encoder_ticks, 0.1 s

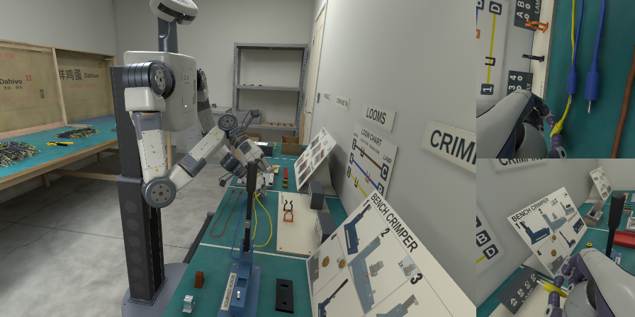R joints 5 10 -37 132 -42 -103 110, 471 -154 1038, 68 17 -72, 24 -97 0, 1, tips 18 35 106, 18 56 108, 6 46 62, -10 43 55, -22 42 50. L joints 6 31 -60 108 -30 -67 30, 422 137 804, 34 47 -81, -84 54 -4, 1, tips 18 -35 106, 18 -57 108, 7 -45 65, -10 -42 58, -22 -41 53. Torso joints 814. Base. Camera 476 -953 1333, -15 94 -31, 99 17 4
2107,2157,1631,3545,1572,871,3295,1,18,35,106,18,56,108,6,46,62,-10,43,55,-22,42,50,2122,2399,1362,3281,1709,1286,2389,1,18,-35,106,18,-57,108,7,-45,65,-10,-42,58,-22,-41,53,814,0,0,2048

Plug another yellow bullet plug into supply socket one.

2125,2148,1640,3535,1568,871,3294,0,20,43,103,20,48,103,6,46,62,-10,43,55,-22,42,50,2129,2416,1366,3318,1735,1278,2362,0,19,-45,101,20,-48,103,7,-45,63,-10,-43,56,-22,-42,51,814,0,0,2048
